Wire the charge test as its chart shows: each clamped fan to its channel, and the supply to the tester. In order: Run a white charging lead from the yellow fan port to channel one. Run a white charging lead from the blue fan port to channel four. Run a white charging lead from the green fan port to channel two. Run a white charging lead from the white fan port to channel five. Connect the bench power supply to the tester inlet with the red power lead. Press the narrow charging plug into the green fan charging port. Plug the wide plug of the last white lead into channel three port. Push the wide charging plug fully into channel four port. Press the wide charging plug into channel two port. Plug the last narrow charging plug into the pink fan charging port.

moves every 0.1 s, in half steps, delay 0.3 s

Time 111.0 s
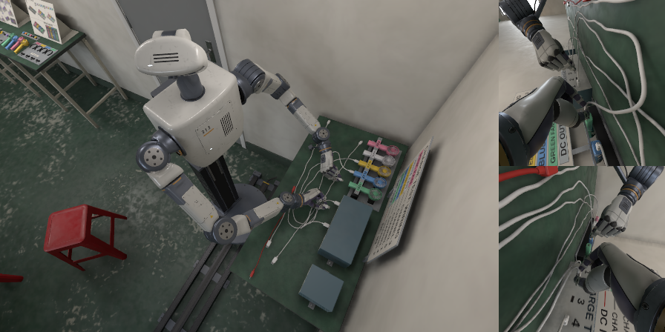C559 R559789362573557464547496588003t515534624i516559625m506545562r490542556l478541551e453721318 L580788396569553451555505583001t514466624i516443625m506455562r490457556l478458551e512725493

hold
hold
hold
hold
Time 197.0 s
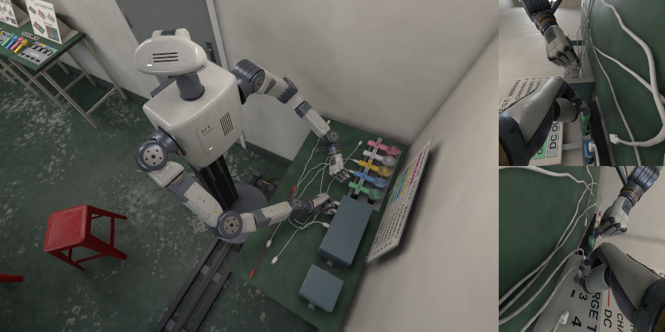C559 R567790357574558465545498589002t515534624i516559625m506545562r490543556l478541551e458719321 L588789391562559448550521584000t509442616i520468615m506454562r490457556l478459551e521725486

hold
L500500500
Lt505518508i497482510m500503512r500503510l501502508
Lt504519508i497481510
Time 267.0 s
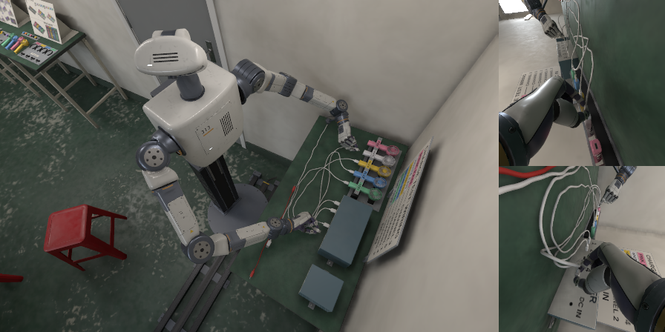C559 R545789335574557464547495588004t515533624i516559625m507545562r490543556l478542550e434720303 L607789439570553451555505584001t514466624i516443625m507455563r490457556l478458551e521721492

R518500495508506496500t502514496 L514502490481486513500
R519502493 L517502486
R518500491 L518500489i502514495
R514500490 L515500492
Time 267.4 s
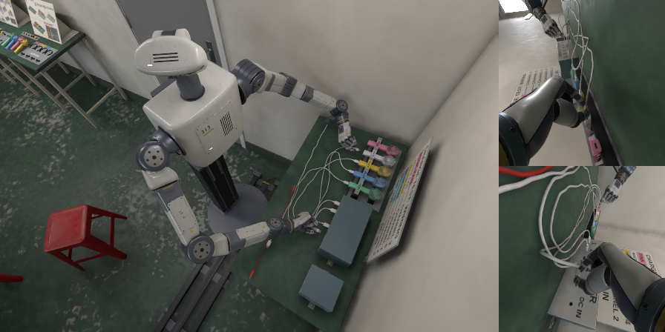C559 R546789335574557464548493587004t515533624i516559625m507545562r490543556l478542550e433721303 L608789439570553451553507584001t514465624i516443625m507455563r490457556l478458551e521722491

R511500493497498501500 L510500495503502499500
R508500496 L505500497503502497500
R505498497497498501500 L505500497503502497500
R503500497497498501500 L505500497503502499500t503484494i503517493
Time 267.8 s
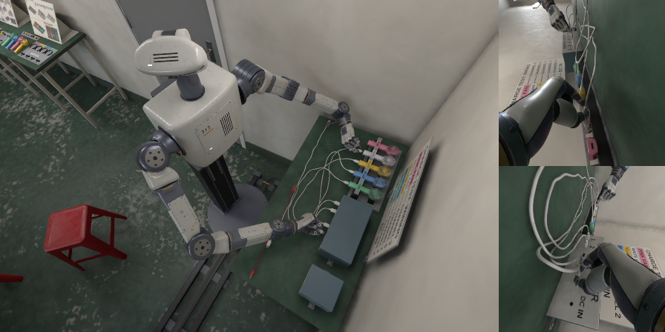C559 R549789333574557464550491586004t515533624i516559625m507545562r490543556l478542550e434724307 L611789437569553451549515586001t514465624i516443625m507455563r490457556l478458551e524723487

R502500494497498501500 L506500500503502499500t503481493i504520492
R501504496497498501500 L504502499t503478491i504523490
R503502499 L503502497503502499500t504475490i503525488
R504502499497498501500 L504502495503502497500t506473488i500527486
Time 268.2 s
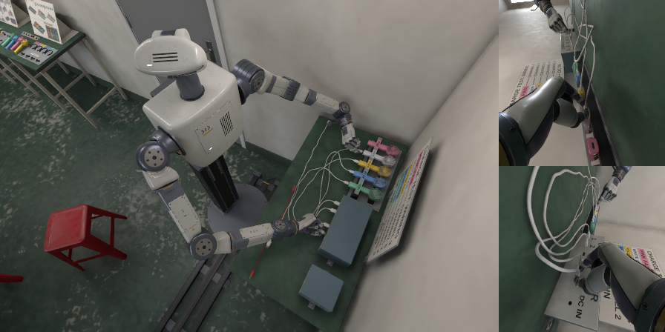C559 R550789332574557464548493587004t515533624i516559625m507545562r490543556l478542550e436722306 L612789437569553451551512585001t514465624i516443625m507455563r490457556l478458551e525723487

R505500497497498501500 L506500495503502497500t508472488i503528485
L506500495503502499500t509471487
hold
Rt501514495i502485494
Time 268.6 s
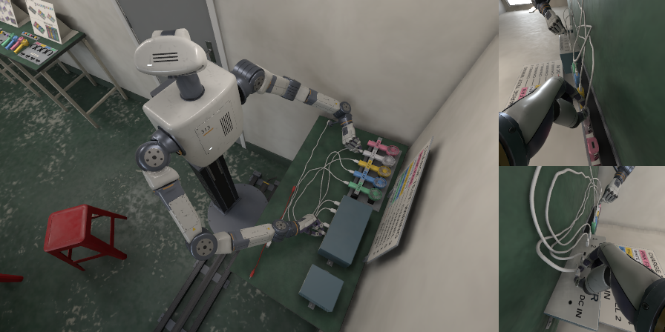C559 R551789332574557464547495588004t515533624i516559625m507545562r490543556l478542550e437722306 L612790437570553451552510585000t511464623i517444625m507455563r490457556l478458551e525723487

Rt501518494i502482493
Rt502521492i503479491
Rt501513496i502487496
Rt502516495i503484494
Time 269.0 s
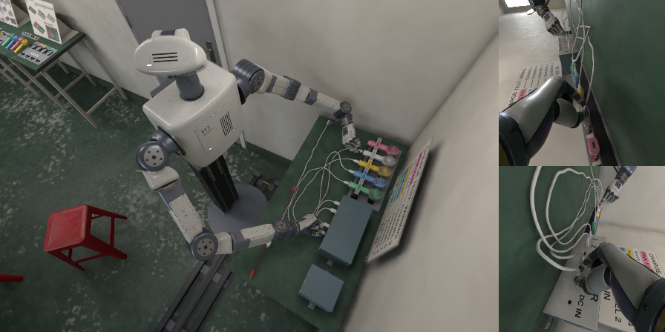C559 R551789332574557464547495588004t515533624i516559625m507545562r490543556l478542550e437721305 L612790437569553451552509585000t513465624i516444625m507455563r490457556l478458551e525722487

R505502497t503524491i505476490 L506500495495496503500t507466483i507531483
R508502496504502499500t504528488i506472486 L506500495489492507500t507464482i507532482
R508502496504504499500t504532485i506469483 L508500494487490508500
R508502494t504535483i507467481 L510500495492494504500i507533481
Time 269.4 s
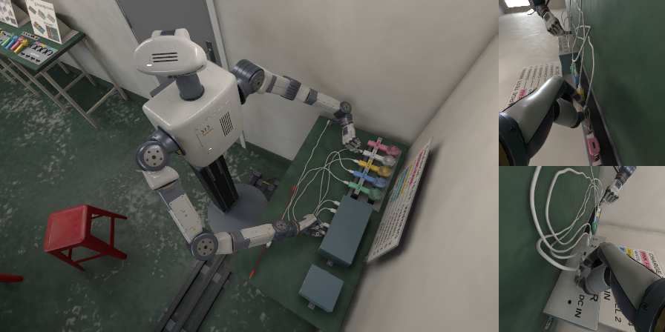C559 R551789332574557464547495588004t515533624i516559625m507545562r490543556l478542550e437721305 L612790437569553451553509585001t514465624i516444625m507455563r490457556l478458551e526722487

R511502493500500500500 L511500493500498500500
R513504492497498501500 L513502492503502499500
R513504492t505534483 L513502492503502499500
hold
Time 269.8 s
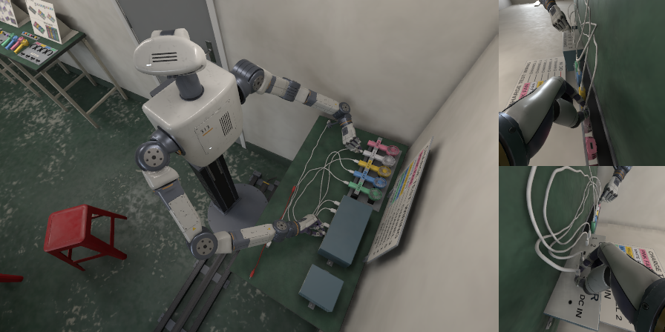C559 R551789332573558464548494587002t514534624i516558625m507545562r490543556l478542550e437722307 L612789436569553451548517586000t514465624i516444625m507455563r490457556l478458551e525723485

hold
hold
R516502490503504497500 L515502492
R519502487508506496500t505535482i507466480 L518502491t507463481
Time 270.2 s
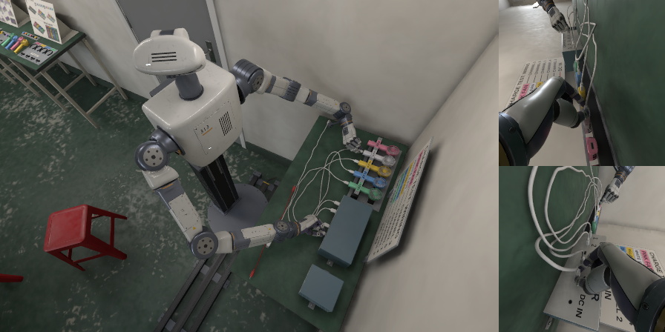C559 R552789331573558464547495588002t514534624i516558625m507545562r490543556l478542550e438722307 L613789436569553451549515586000t514465624i516444625m507455563r490457556l478458551e526723485

R517504486 L518502489501500498500
R519502485 L520502490
R519504485 L520504490
R519506485 L520506490
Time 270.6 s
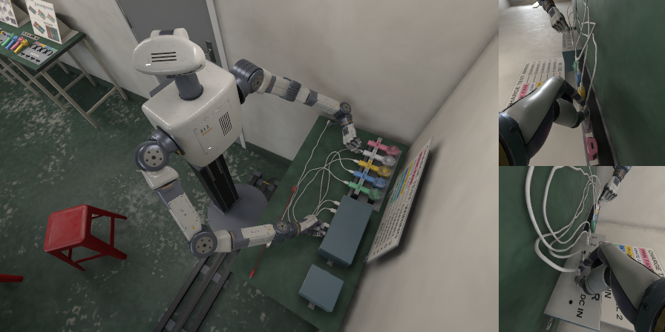C559 R552789331574558465549491587002t515534623i516558625m507545562r490543556l478542550e436725309 L613789436569553451549515586000t514465624i516444625m507455563r490457556l478458551e526723484

R517506486 L518504489501500498500
hold
L510504495
hold
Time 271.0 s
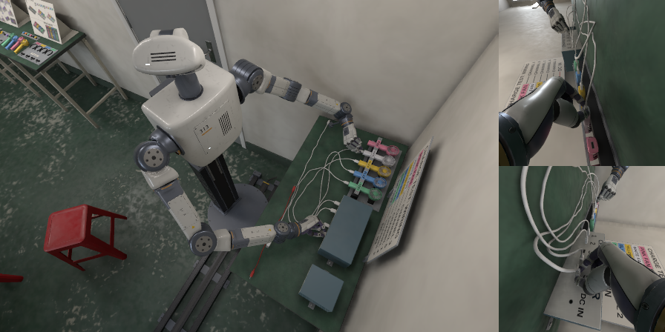C559 R553789331574558465549491587002t515534623i516558625m507545562r490543556l478542550e436726310 L614789436569553451549514586000t514464624i517444625m507455563r490457556l478458551e527723484

hold
R506502494t502519493i503481492 L505502497t504480492i503519492
R503500499t500499500i500499500 L503500499t500499500i500501500
R502500501t500498500i500502500 L503500499t500502500i500498500
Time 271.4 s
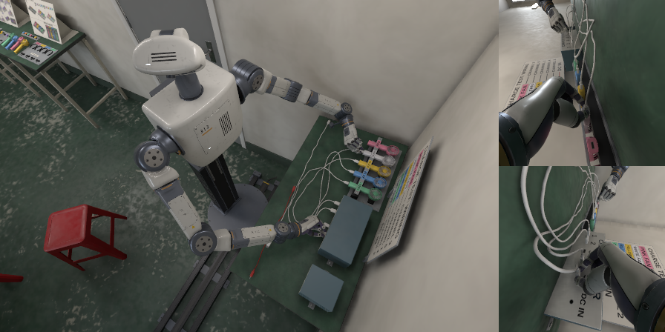C559 R553789331574558465549491587002t515534623i516558625m507545562r490543556l478542550e436726310 L614789435570553451550514586000t514464624i516444625m507455563r490457556l478458551e527723483

Rt500497500i500503500 Lt500504500i500496500
Lt501505500i500495500m500500502r500501502l500501501
R500498500t500498500 L500498500i499494500m500503504r500503503l501503503
R499488502 L495486503i499496500m500500505r500501505l501502505
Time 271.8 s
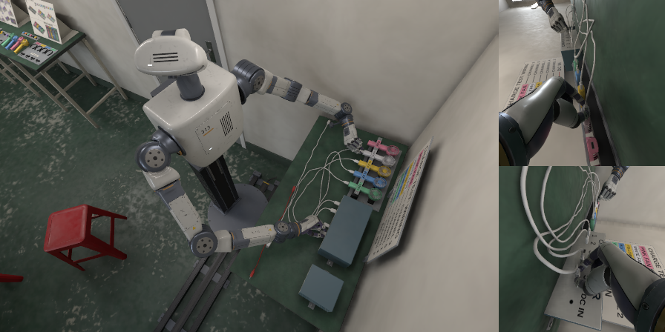C559 R553789331573557464549491586006t514532623i516561625m507545562r490543556l478542550e436725309 L614789435570553451550514586003t514467624i516441626m507455563r490457556l478458551e526723485

R494476505 L489472507i499499500m500502506r500501503e478494529
R486464510i500501500m500500502r500499502l500499501e511448451 L476458516m500500507r500500502l500500502
R472456516m500499505r500498504l500498504e512434443 L459450523500498500500t500499500r500500502l500500502
R455454524t500499501i499501500m500499504r500499503l501497504e502430440 L433450521502492501500r500500502
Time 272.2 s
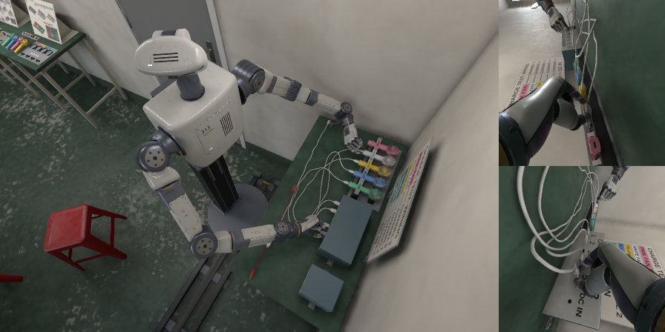C559 R553787331574557464549491587008t515530623i516562625m507545562r490543556l478542550e437722306 L614787436570553451550514586010t515471624i515435626m507457568r490459561l479461555e525722487

R437460526500504500500i499501500m499499507r500499506l501499505e489442448 L415460511503484503500m499499502r500500502
R426470515500516500500m499500504l501500503 L413472491503478509500r500500502l500500502
R424480495500528500500m499501504l500500502 L422480474506472514500r500500502
R430492482498534499500m500500502r500500502l500500502 L434490464509472519500r500500502
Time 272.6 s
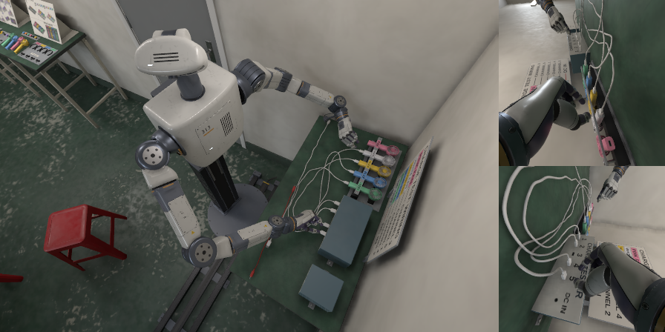C559 R544778335573557463550491586009t514529624i515563625m507544568r490541560l478539555e437709295 L602778440572555457544513589008t515470624i515436626m507457573r490459563l478461557e510717503

R440498477495534496500m500500502r500500502 L442494463509472524500l501500501
R445500476493534496500m500500502l501500502e461520503 L450494465507474525500r500501501
R448498473491534495500m500500502e467522506 L452494466506476527500
R450498474491534495500m500500502r500499501e470524509 L454494467504476528500
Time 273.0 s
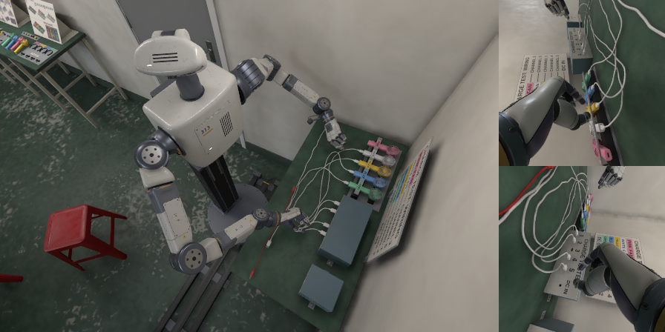C559 R531775333566557450565491576010t514529624i515564625m506544571r490541564l478539558e431707291 L589775435572564472527512595009t515470624i515436626m506456574r490459565l478461559e503710511

R450502472491536495500l500500501e471526514 L454496467504476528500
R453502470493536496500e474526515 L454496465504476528500
R451502470493534496500e474524515 L454496465502474528500
R451502470494534498500e477522514 L453498464500472525500
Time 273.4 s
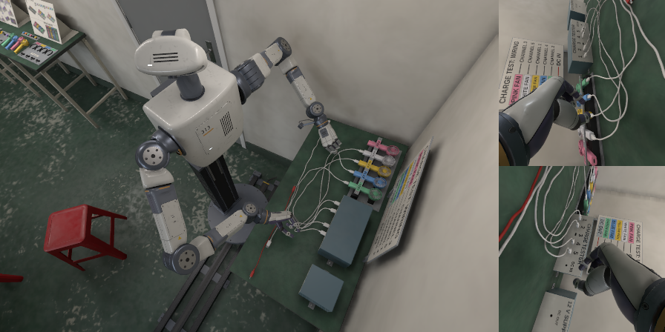C559 R520775327554551433581492559010t514529624i515564625m506543574r490540566l479539559e423712292 L579775429561578486508512599009t515470624i515436626m506456574r490460566l479461559e515693516

R451500468494536498500e479520514 L448498465500468521500
R454500467498536499500e481518513 L443498461500466515500
R454500467500534500500e480514510 L438500456501464511500
R454500467503534503500e481510507 L435502452502462501500
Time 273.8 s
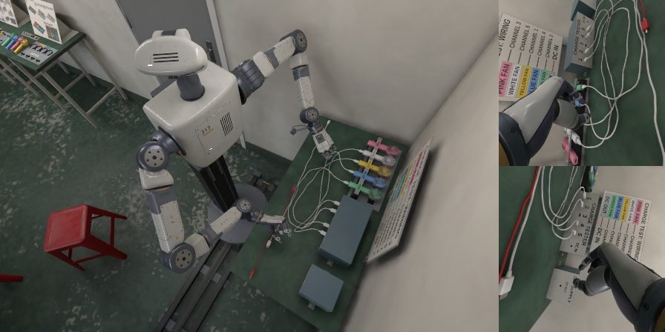C559 R509775320537547420592493538010t514529624i515564625m506543574r490540566l479539560e418716295 L568775422547588497487511599009t515470624i515436626m506456574r490460566l479461559e531682511

R454502467505534504500 L435504452504462493500
R456500465508534502500 L437504453509462486500
R454500465510532501500 L443502455514464481500
R457500463513532500500 L446504458517466480500
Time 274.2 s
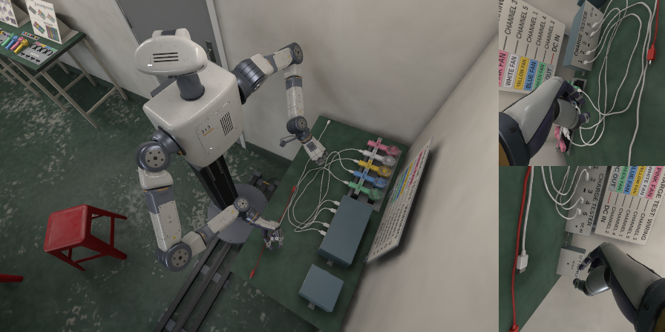C559 R499775313516548414599493515010t514529624i515564625m506543574r490540566l479539560e414719297 L556775414543590509461509592009t515470624i515436626m506456574r490460566l479461559e527695508

R457502463513532500500 L447506460517466478500
R459502464511532499500e482496497 L449506461519468479500e422594402
R456502465511532499500 L450506459519468481500e432578397
R459502464511532499500 L451506457520468483500
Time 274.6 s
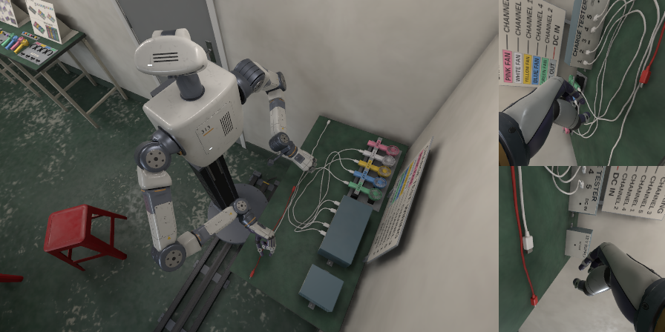C559 R489776306496555417599493491010t514529624i515564625m506543574r490540566l479539560e409720297 L545775405548583528441507580009t515470624i515436626m506456574r490460566l479461559e509723497

R461504465509530499500 L451508457519466485500
R464506468507528498500 L452508460516468488500
R467508471504526499500 L456510461513470492500
R476512476503520499500 L461512465508474496500
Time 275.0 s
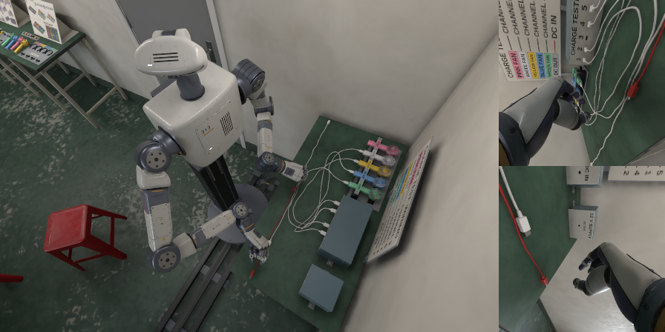C559 R480776299479562424595494469010t514529624i515564625m506543574r490540566l479539560e404719296 L534776398550571550425506566009t515470624i515436626m506456574r490460566l479461559e494740476

R484516478502516501500 L472516470504478499500
R494520486 L488522479502486501500
R502522492500504500500 L500526487
R505514497 L506518495
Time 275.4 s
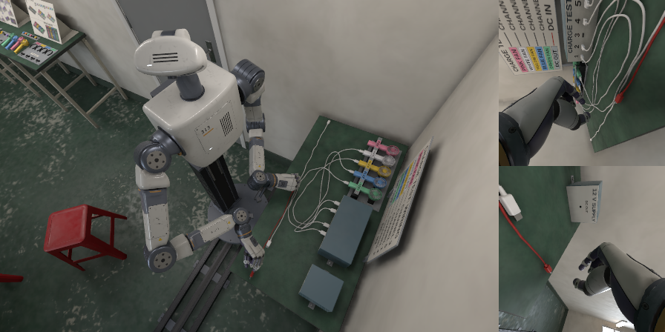C559 R473779293467564431588495453010t514529624i515564625m506543574r490540566l479539560e401720297 L525778390540564565413506548009t515470624i515436626m506456574r490460566l479461559e482747454

hold
hold
R500500500
L498500499500498500500
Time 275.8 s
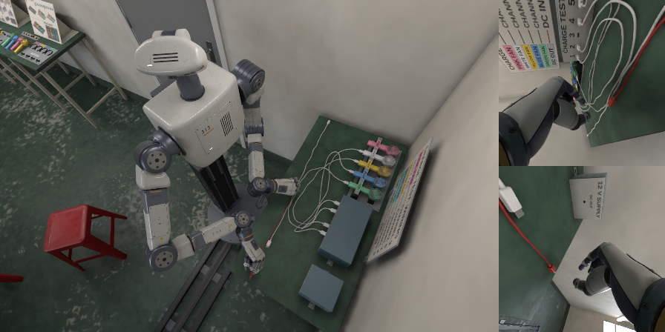C559 R473782292466564431587495451010t514529624i515564625m506543574r490540566l479539560e401721298 L525782389538564567411505546009t515470624i515436626m506456574r490460566l479461559e481747451

hold
L500500500
hold
hold
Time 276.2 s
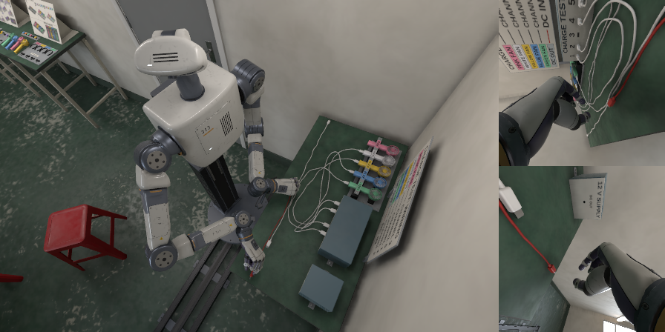C559 R473782292466564431587495451010t514529624i515564625m506543574r490540566l479539560e401721298 L525782389538564567411505545009t515470624i515436626m506456574r490460566l479461559e481747450

hold
R500508500 L500514500
R500516500 L500530500
R500526500500498500500e506502502 L500548500
R500534500500496500500 L500556500
R500540500500496500500 L501556498
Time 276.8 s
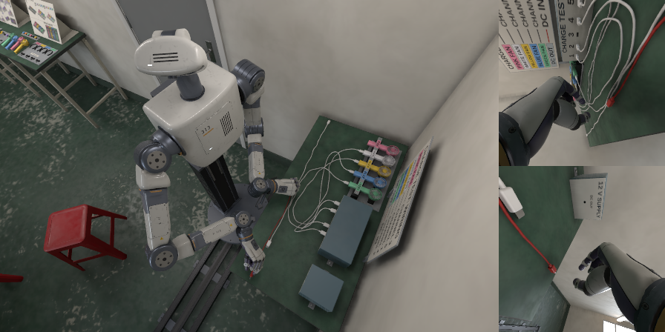C559 R474783292466564431587495451010t514529624i515564625m506543574r490540566l479539560e402721298 L525783389538564567411505545009t515470624i515436626m506456574r490460566l479461559e481747450

R497546501500496500500 L500550500
R500542500 L500536500
R500538500 L500522500
R500532500 L495510503e505500504
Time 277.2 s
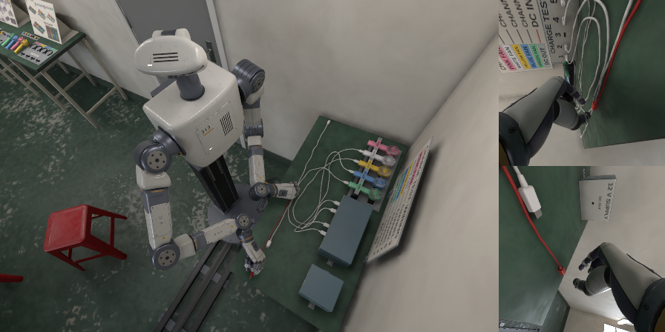C559 R474790292467564431588495453010t514529624i515564625m506543574r490540566l479539560e403722299 L525794389538564567411505545009t515470624i515436626m506456574r490460566l479461559e481747449

R499526502 L489506507
R500518500 L487504508
R500510500 L486506506
R500506500
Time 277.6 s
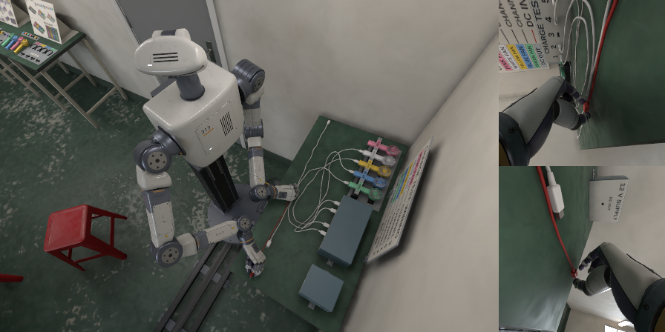C559 R474798292468564430589495454010t514529624i515564625m506543574r490540566l479539560e404725302 L524798389538564567411505545009t515470624i515436626m506456574r490460566l479461559e481747449

hold
Lt501502501
Rt502500500 Lt502502501
Rt503500500
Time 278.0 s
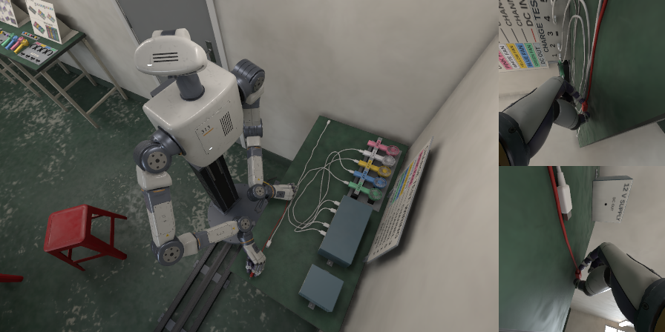C559 R474799292468564430589495454009t513529624i515564625m506543574r490540566l479539560e404726303 L522799390538564567411505545008t514469624i515436626m506456574r490460566l479461559e480747449

Rt502505500i501495500 Lt502496500i501506500
L500502500t501496500
Ri501495500 Lt501495500i500506500
Rt502506500i500495500 Lt501495500i500506500
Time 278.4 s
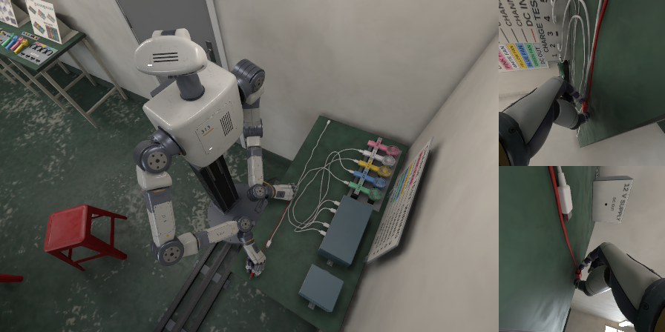C559 R474799292468564430589495454009t513529624i515564625m506543574r490540566l479539560e404726303 L522799390538564567411505545008t514469624i515436626m506456574r490460566l479461559e480747449

Ri500495500 Lt502495500i501507500
Rt501506500i500494500 L502502501t502495499i501507498
Rt502506498i501494498 Lt503484494i503515493m500500497r500499498l500500498
Rt503516494i503485493m500500498r500500498l500500498 Lt504475490i505524488r500500497
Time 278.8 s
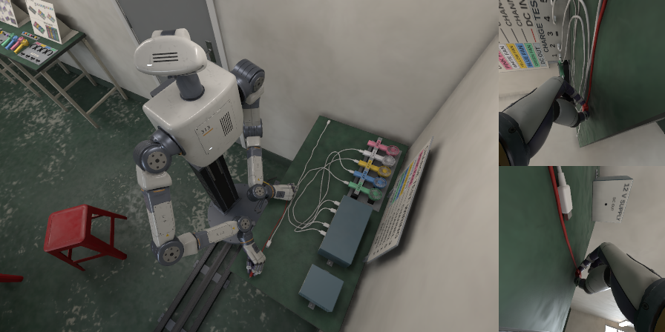C559 R473799292468564430589495454002t513533625i516558626m506543574r490540566l479539560e404726303 L522799390538564567411505545002t513466625i516442627m506456574r490460566l479461559e480747449

Rt504525489i505476488m500500497r500500497l501500497 Lt504473488i505527486m501500497r500500497l501500497
Rt504527488i505474487m500500497r500500497 Lm501500497r500500497
Rt504526489m500500497r500500497l501501497 Lm500500497r500500497l501499497
Rt504525490m500500497r500500497 Lm500500497r500500497
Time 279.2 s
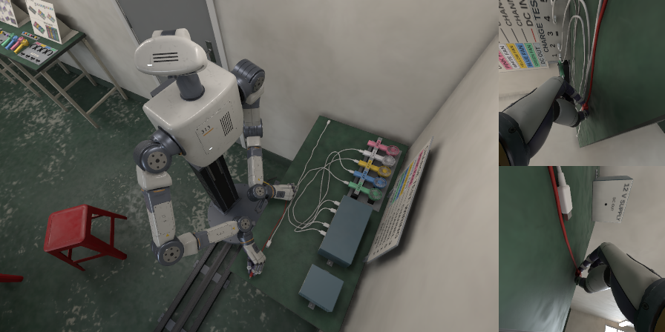C559 R474799292468564430589495454000t514535624i516557625m506544573r490540565l478539559e404726303 L522799390538564567411505545000t514464624i516443626m506456572r490460564l479461558e480747449

Rt504522491i504476489m500500497r500500497l500500498 Lt506475490m500500497r500500497l500500498
Rt505525490i505474488m500500497r500500497l500500498 Lm500500497r500499497l500500498
Rm500500497l500500498
Ri504474487m500500497r500501497l500501498 Lm500500497r500499498l500499498
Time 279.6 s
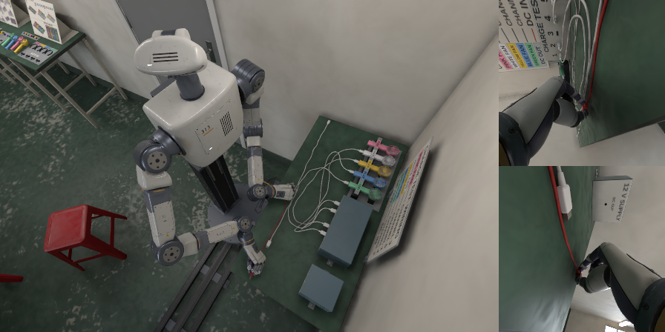C559 R474799292468564430589494454000t513536624i517557625m506544569r490540561l479540555e404726303 L522799390538564567411506545000t512463624i517443626m507456568r490460560l479460554e480747449

Rt505522491i505477489m500500497l500501498
R500498500t505525489i505474487m500500497 L498502499
R500488500m500501498r500501499l500501499 L498490499t507475489m500499498r499499499l500499499
R501472498t505522491i504477490m500501498l500501499 L498474499499502502500
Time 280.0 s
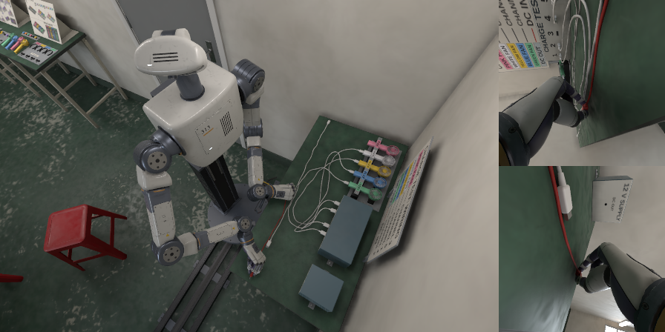C559 R474799292468564430589494454000t513536624i516557625m506544565r490541558l478541552e404726303 L522799390538564567411506545000t512463624i517443626m507456564r490459557l479460552e480747449

R503448499500496500500t504514495i502485494e489476476 L499452496500504500500t507478491i504524489
R504434501502490501500t504511497i501488496r499501499e485466468 L499438489500510500500t506485495i502516494r500499499
R511436505505478497500 L497440476500522500500t505488496i501513495
R515452507509468497500t503515495i502485494r499502499 L496454465500532500500
